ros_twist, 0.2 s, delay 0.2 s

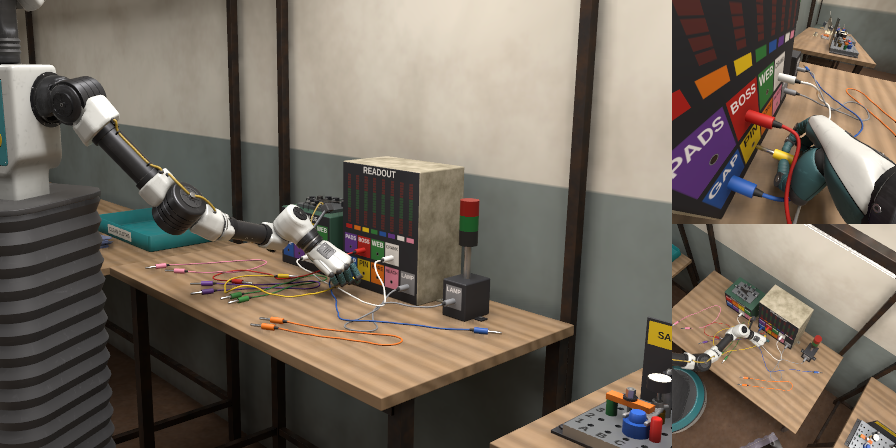R 372 -712 872, 43 -23 -87, -47 -88 0, 2, tips 17 35 106, 19 58 108, 6 46 62, -10 43 55, -22 42 51. Base. Camera -1393 -1387 1435, 91 37 -21, 38 -93 0

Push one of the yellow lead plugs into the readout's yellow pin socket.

twist: {linear: {x: 0.005, y: 0.005, z: 0.017}, angular: {x: 0.00, y: 0.00, z: 0.00}}
gripper: {position: 0.000}
thumb: {thumb_x: 0.000, thumb_y: 0.000, thumb_z: 0.000}
index: {index_x: 0.000, index_y: -0.005, index_z: -0.002}
middle: {middle_x: 0.000, middle_y: 0.000, middle_z: 0.000}
ring: {ring_x: 0.000, ring_y: 0.000, ring_z: 0.000}
little: {little_x: 0.000, little_y: 0.000, little_z: 0.000}
cmd_vel: {linear: {x: 0.000, y: 0.000}, angular: {z: 0.00}}
